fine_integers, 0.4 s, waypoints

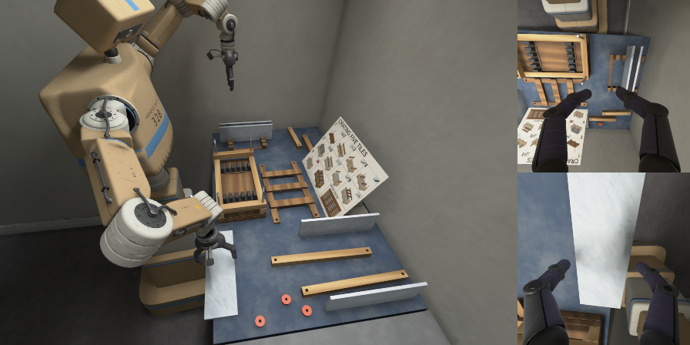R 230 -409 46, 9 -1 -100, -99 9 -9, 101, tips 0 -60 146, 0 58 147. L 386 202 394, 0 0 -100, 0 100 0, 36, tips 0 27 146, 0 -26 146. Base. Camera 263 -832 821, 18 71 -68, 97 -23 2
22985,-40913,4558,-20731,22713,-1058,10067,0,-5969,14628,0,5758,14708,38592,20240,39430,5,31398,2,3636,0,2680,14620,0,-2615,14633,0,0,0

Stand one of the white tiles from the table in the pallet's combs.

19666,-41240,5897,-19295,21102,-3871,7063,0,-4208,14629,0,3561,14706,38467,20196,39489,7,31397,-6,3636,0,2681,14625,0,-2625,14628,0,0,1
